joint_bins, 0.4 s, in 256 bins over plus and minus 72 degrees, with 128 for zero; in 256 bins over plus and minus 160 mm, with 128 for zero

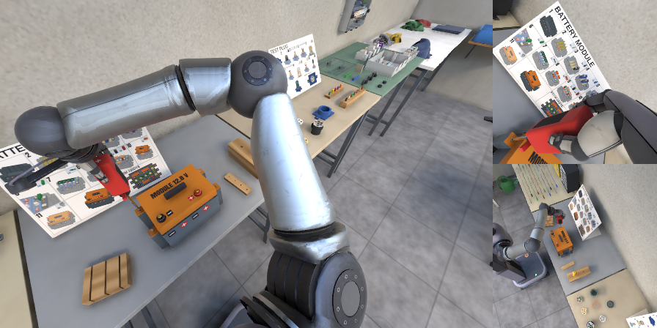R joints 132 28 60 99 -92 -71 74, 544 -56 292, -2 -9 -100, 99 -14 -1, 34, tips 21 15 104, 18 63 106, 3 61 105, -11 59 102. Torso joints 824. Base. Head -48 49. Camera 104 -60 645, 44 -49 -75, -75 -66 0

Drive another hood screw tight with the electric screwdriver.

127 128 127 128 127 129 129 61 128 128 128 128 128 128 127 129 129 128 127 127 128 128 128 128 128 128
